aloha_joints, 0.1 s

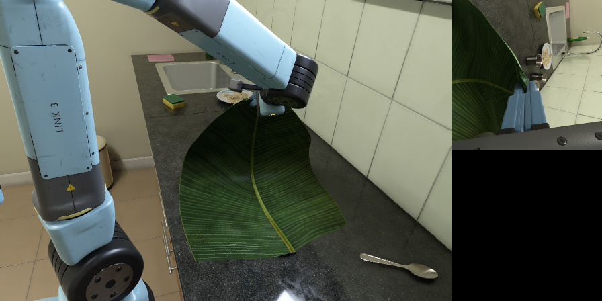R joints -22 -4 -12 128 69 62 -25, 566 257 1171, 6 85 -52, 4 52 86, 4. Camera 253 -452 1483, 27 81 -52, 95 -30 4
[-0.385, -0.074, -0.205, 2.236, 1.198, 1.076, -0.431, 0.04]

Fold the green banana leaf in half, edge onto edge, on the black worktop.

[-0.330, -0.079, -0.263, 2.276, 1.186, 1.161, -0.510, 0.07]
